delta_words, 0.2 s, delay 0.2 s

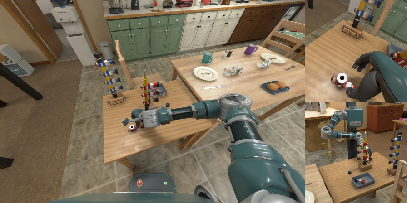R -106 568 288, -25 96 -10, -35 1 94, 49, tips 15 15 124, 24 79 125, 7 79 125, -10 40 66, -21 39 59. Base. Head 0 51. Camera 654, 0 78 62, 100 0 0

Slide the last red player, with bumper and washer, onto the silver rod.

R right 10 down 9 away 3 tipnear 3 tipleft 7t500500500i500500500m500500500r500500500l500500499 B500500500
